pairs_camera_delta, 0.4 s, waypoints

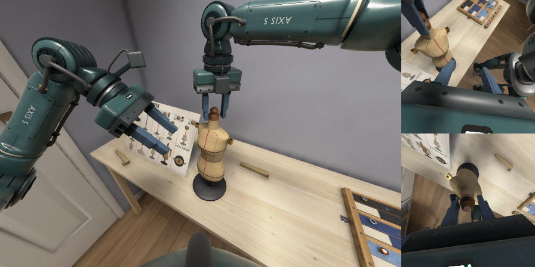R 40 -56 406, 1 80 59, 98 -14 17, 42. L -74 9 309, 70 61 37, -11 61 -78, 61. Base. Camera 559, 0 -80 -60

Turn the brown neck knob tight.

R: position x=+0 y=+1 z=+1 rotation rx=+0.0 ry=+0.1 rz=+0.1 grip=-5 | L: position x=+0 y=+0 z=+0 rotation rx=+0.0 ry=+0.1 rz=+0.1 | base forward=+0 left=+0 turn_left=+0.0
